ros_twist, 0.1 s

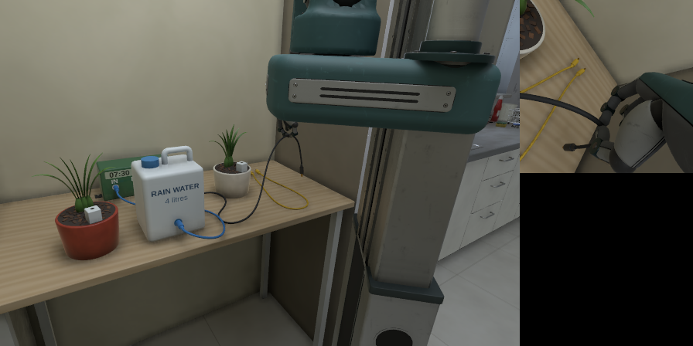R 147 -491 205, -31 -8 -95, 58 -80 -13, 0, tips 19 35 107, 22 50 108, 6 45 63. Base. Camera 86 575 466, 14 -92 -35, -98 -17 4

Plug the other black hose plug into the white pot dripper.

twist: {linear: {x: -0.014, y: -0.020, z: -0.016}, angular: {x: -0.03, y: 0.00, z: -0.04}}
gripper: {position: 0.000}
thumb: {thumb_x: -0.004, thumb_y: -0.010, thumb_z: 0.009}
index: {index_x: -0.006, index_y: 0.009, index_z: 0.010}
middle: {middle_x: 0.000, middle_y: 0.000, middle_z: 0.000}
cmd_vel: {linear: {x: 0.000, y: 0.000}, angular: {z: 0.00}}
